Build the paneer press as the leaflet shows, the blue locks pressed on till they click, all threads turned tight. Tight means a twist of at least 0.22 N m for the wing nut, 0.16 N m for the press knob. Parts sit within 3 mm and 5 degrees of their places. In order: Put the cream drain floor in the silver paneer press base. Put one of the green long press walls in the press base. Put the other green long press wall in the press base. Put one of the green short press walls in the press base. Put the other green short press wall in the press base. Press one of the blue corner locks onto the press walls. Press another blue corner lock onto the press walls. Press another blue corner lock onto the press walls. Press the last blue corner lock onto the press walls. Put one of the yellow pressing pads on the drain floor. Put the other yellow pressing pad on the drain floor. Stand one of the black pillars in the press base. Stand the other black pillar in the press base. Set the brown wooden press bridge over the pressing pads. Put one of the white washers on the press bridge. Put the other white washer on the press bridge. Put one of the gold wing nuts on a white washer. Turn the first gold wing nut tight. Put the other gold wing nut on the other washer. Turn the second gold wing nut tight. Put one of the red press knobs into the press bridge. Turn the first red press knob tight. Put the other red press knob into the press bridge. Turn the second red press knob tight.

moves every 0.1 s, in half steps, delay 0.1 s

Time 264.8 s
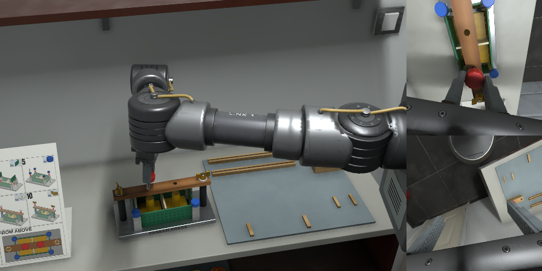C536 R652658521500600500400500501110e704561487 L464730517490599502485500401031e477645459

L499502504
L497500503
L496500505
L496500505
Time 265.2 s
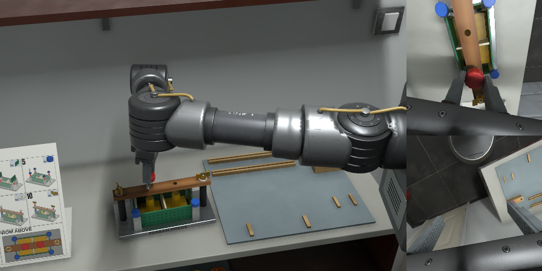C536 R652658521500600500400500501110e704561487 L463731517491600501485500401031e477645460

L496500505
L494500504
L495500502
L495500502
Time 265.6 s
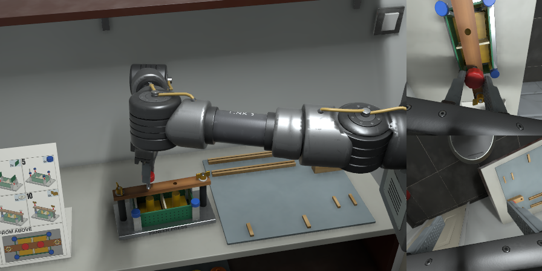C536 R652658521500600500400500501110e704561487 L463730518491600501485499401031e478645460

L496500501
L496500499
hold
hold
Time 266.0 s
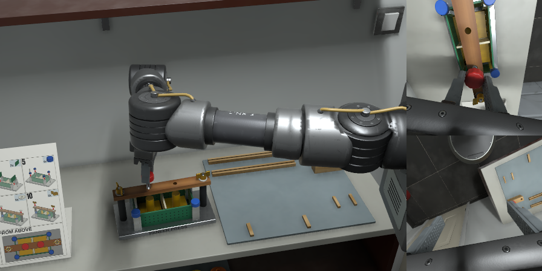C536 R652658522500600500400500501110e704561487 L463731518491600502485500401031e477645460

L503500499
hold
hold
hold
